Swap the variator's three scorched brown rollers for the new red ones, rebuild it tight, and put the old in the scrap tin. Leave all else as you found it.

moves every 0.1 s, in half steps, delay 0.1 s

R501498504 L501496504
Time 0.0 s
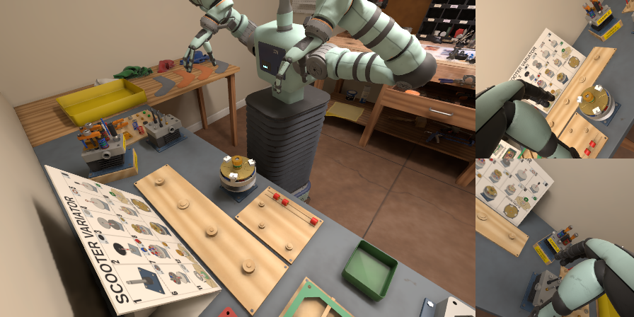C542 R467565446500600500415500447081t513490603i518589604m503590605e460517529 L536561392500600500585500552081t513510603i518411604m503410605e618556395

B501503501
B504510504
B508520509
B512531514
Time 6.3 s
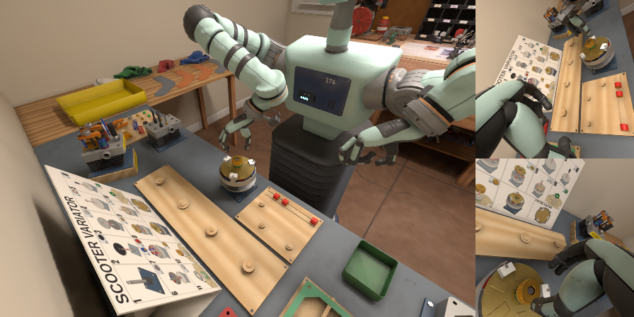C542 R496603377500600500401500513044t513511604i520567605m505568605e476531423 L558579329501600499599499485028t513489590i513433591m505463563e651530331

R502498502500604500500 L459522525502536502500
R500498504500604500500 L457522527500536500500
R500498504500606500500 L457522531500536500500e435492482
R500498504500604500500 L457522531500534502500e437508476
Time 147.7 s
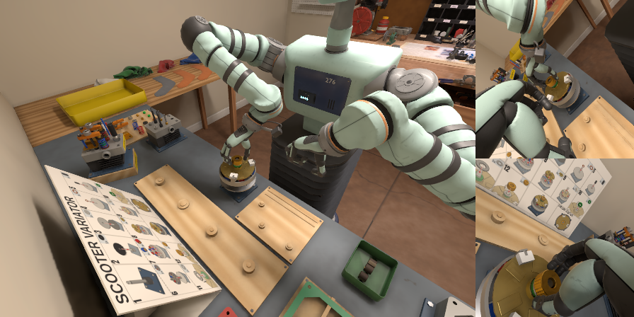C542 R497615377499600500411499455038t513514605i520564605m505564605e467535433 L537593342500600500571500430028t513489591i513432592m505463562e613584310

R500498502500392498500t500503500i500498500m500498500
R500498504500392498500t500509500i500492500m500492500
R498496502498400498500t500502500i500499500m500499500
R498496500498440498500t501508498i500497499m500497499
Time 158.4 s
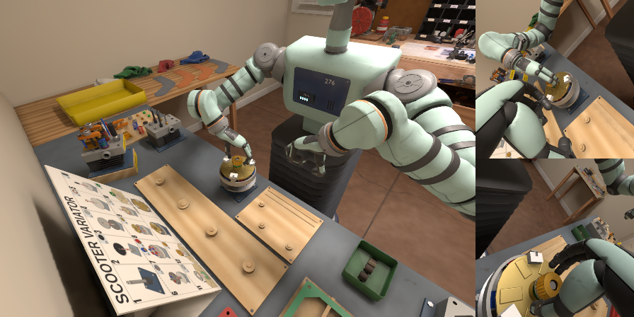C542 R497615379500600500588500453045t512510605i519568605m505567605e467607449 L537592342500600500571500430028t513489591i513432592m505463562e613584309

R500494500t500495500i501505500m500506500
R502480498500502500500t500492500i501508501m500509501
R502466498m500508500
R500452504498502502500m500504500
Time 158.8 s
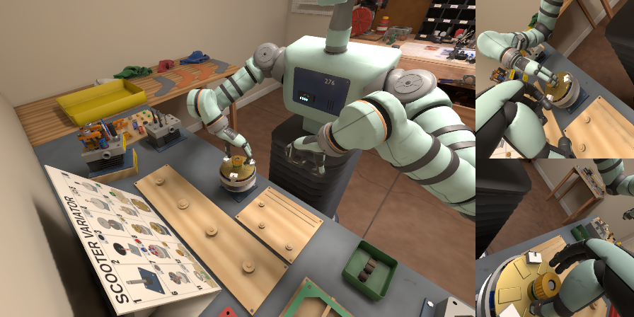C542 R497613378500600500588500453056t513505605i520574605m505573606e466605448 L537593342500600500571500430028t513489591i513432592m505463562e613584309

R497446520
R495448546500504500500
R492454568500508498500
R488458582500508500500
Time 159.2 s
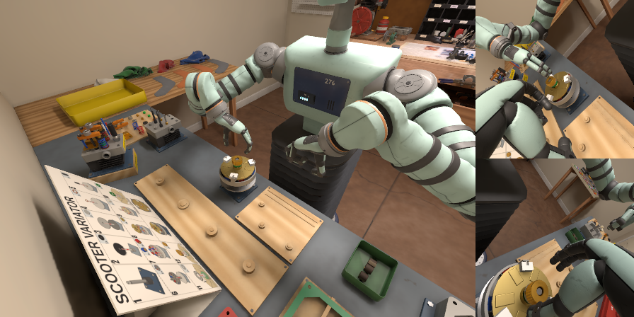C542 R496602384499600499587500450060t513503605i520576606m505576605e463601452 L537593342500600500571500430028t513489591i513432592m505463562e613584309

R488462588502508500500
R490466582502508500500e494498556
R492470570502506500500
R495478550502504500500
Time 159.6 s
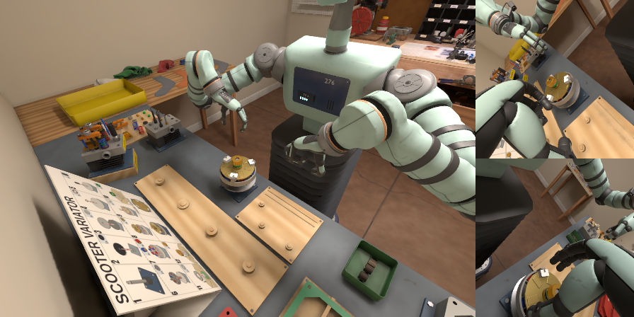C542 R494595402499600499583500445060t513503605i520576606m505576605e461600465 L537592342500600500571500430028t513489591i513432592m505463562e613584310

R499486530
R498492514
hold
R502498502500502500500
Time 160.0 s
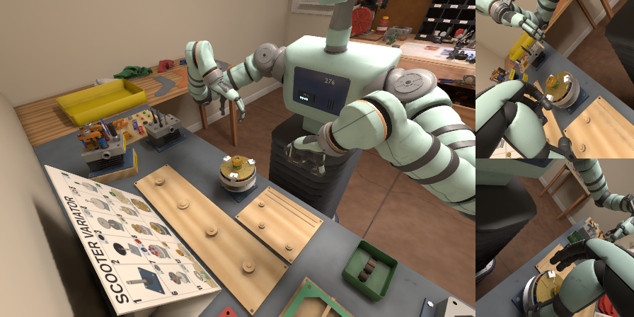C542 R493592408499600500583500444060t513503605i520576606m505576605e461600468 L537593342500600500571500430028t513489591i513432592m505463562e613584310

hold
R502498502500500500500
hold
hold
